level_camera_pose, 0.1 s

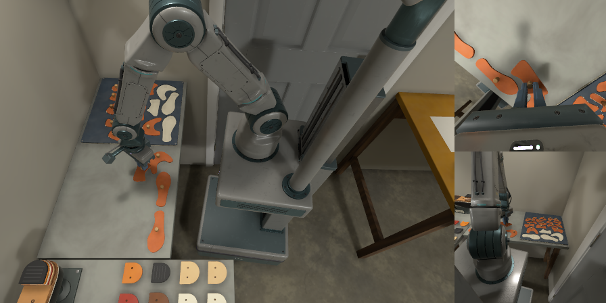R -232 819 458, 0 100 0, -80 1 60, 11. Base. Camera 1687, 7 84 54, 100 -8 0
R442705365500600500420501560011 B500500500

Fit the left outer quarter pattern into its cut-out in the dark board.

R442705369500600500432501573000
